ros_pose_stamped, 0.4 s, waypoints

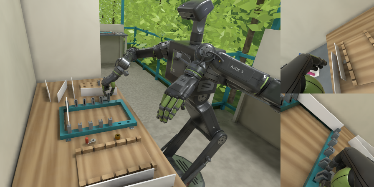R 442 -225 918, -1 -3 -100, 100 -2 -1, 5, tips 15 33 125, 15 61 125, 7 45 65, -10 42 58, -22 41 52. L 349 338 1106, -1 0 -100, -97 -25 1, 96, tips 15 12 123, 21 -106 124, 4 -106 125, -13 -107 122, -28 -104 102. Base. Camera 687 793 1434, -38 -82 -43, -92 39 7
right_pose: {position: {x: 0.4425, y: -0.2254, z: 0.9178}, orientation: {x: 0.713, y: 0.701, z: -0.015, w: 0.005}}
right_gripper: {position: 0.0052}
right_thumb: {thumb_x: 0.0150, thumb_y: 0.0328, thumb_z: 0.1248}
right_index: {index_x: 0.0154, index_y: 0.0613, index_z: 0.1254}
right_middle: {middle_x: 0.0068, middle_y: 0.0447, middle_z: 0.0646}
right_ring: {ring_x: -0.0104, ring_y: 0.0416, ring_z: 0.0577}
right_little: {little_x: -0.0217, little_y: 0.0411, little_z: 0.0519}
left_pose: {position: {x: 0.3488, y: 0.3382, z: 1.1062}, orientation: {x: 0.790, y: -0.612, z: -0.005, w: 0.001}}
left_gripper: {position: 0.0960}
left_thumb: {thumb_x: 0.0150, thumb_y: 0.0120, thumb_z: 0.1231}
left_index: {index_x: 0.0211, index_y: -0.1056, index_z: 0.1242}
left_middle: {middle_x: 0.0040, middle_y: -0.1062, middle_z: 0.1253}
left_ring: {ring_x: -0.0126, ring_y: -0.1069, ring_z: 0.1215}
left_little: {little_x: -0.0281, little_y: -0.1044, little_z: 0.1022}
base: {forward: 0.0000, left: 0.0000, turn_left: 0.000}

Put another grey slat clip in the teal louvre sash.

right_pose: {position: {x: 0.4422, y: -0.2252, z: 0.9137}, orientation: {x: 0.714, y: 0.700, z: -0.015, w: 0.006}}
right_gripper: {position: 0.0000}
right_thumb: {thumb_x: 0.0159, thumb_y: 0.0413, thumb_z: 0.1227}
right_index: {index_x: 0.0164, index_y: 0.0531, index_z: 0.1233}
right_middle: {middle_x: 0.0068, middle_y: 0.0442, middle_z: 0.0648}
right_ring: {ring_x: -0.0105, ring_y: 0.0417, ring_z: 0.0576}
right_little: {little_x: -0.0212, little_y: 0.0407, little_z: 0.0520}
left_pose: {position: {x: 0.3488, y: 0.3383, z: 1.1062}, orientation: {x: 0.790, y: -0.612, z: -0.005, w: 0.001}}
base: {forward: -0.0001, left: -0.0001, turn_left: 0.000}
